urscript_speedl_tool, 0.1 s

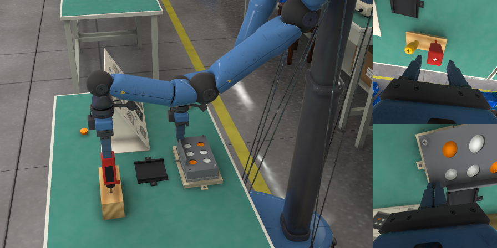R -15 1008 1423, 0 100 0, 20 0 -98, 8. L -238 835 1114, 0 100 0, 20 0 -98, 64. Base. Camera 1089, 1 56 83, 100 -1 0

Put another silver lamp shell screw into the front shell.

speedl(in_tool([-0.001, 0.000, 0.027, 0.00, 0.00, 0.00]), a=5) # right
rq_move(255) # right
speedl(in_tool([0.000, 0.000, 0.000, 0.00, 0.00, 0.00]), a=5) # left
rq_move(83) # left
set_base([0.000, 0.000, 0.00])
